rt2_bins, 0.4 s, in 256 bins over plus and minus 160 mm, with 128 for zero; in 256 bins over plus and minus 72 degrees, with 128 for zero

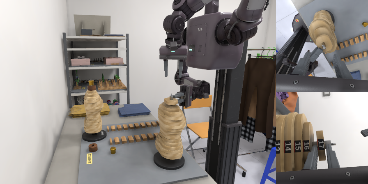R 305 107 334, 90 44 0, 0 0 100, 18. L 349 164 468, -13 -20 -97, 84 -55 0, 49. Base. Camera 736 898 580, -28 -93 -23, -96 29 0

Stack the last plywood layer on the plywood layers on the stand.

0 129 128 129 128 128 128 187 128 128 128 128 128 128 141 128 128 128
